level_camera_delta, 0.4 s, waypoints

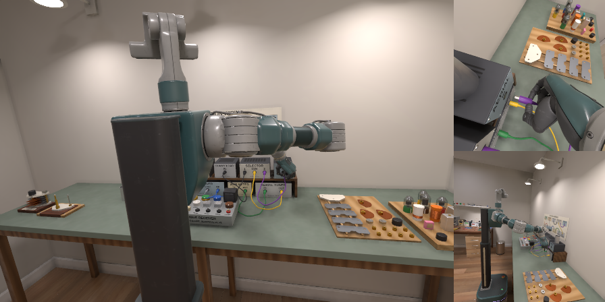R 271 389 1063, -18 88 45, 90 33 -27, 2, tips 17 34 106, 18 58 108, 6 46 62, -10 43 56, -22 42 51. Base. Camera 529, -1 21 98, 100 6 0

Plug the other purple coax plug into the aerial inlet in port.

R501499519495503501498t502512494i503487492m500500499r500500500l500500499 B500500500
